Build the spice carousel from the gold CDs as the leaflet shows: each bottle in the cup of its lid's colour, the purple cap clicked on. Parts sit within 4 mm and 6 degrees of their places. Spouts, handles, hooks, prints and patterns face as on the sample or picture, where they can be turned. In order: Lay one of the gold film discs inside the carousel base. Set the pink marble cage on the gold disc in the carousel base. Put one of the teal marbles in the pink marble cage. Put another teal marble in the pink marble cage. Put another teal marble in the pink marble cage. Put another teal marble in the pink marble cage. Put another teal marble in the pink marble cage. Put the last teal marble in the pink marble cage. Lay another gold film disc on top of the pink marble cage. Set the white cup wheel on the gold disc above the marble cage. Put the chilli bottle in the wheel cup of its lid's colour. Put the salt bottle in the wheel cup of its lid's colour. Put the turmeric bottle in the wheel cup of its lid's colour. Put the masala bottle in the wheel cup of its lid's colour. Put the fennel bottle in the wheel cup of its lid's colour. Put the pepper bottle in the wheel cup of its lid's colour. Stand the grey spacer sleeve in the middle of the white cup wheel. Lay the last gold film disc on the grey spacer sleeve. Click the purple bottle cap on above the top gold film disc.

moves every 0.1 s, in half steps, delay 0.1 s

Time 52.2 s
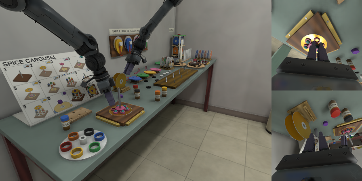C520 R483564510456580459569501427017e563450534 L470582429526597503487500599012e413467384

R495502562497474512500
R497510534498480510500
R499512515497486505500
R500508504498492504500
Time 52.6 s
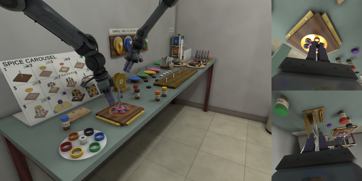C520 R481564524458575449581505441017e556451535 L470582429526597503487500599012e413467384

hold
hold
hold
R494508493501502498500 L500512500
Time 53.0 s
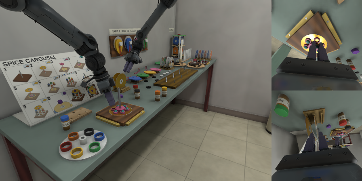C520 R481565524459574447583506444017e554452534 L471582429526597503487500599012e413467384

R488518488 L500522500
R487522485 L501526498
R487520485 L501522498
R489520486 L500512500
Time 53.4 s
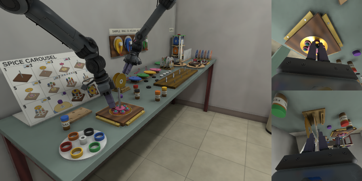C520 R479568522459574447582506444017e552455534 L471586429526597503487500599012e414470384

R490516489 L500504500
R494508493
hold
R500500500
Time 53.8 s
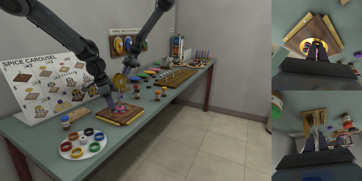C520 R478571520459574447582506444017e550457533 L470587429526597503487500599012e415471384

hold
R500500500500500500482 L500500500499500502510
L500500500500500500509
hold
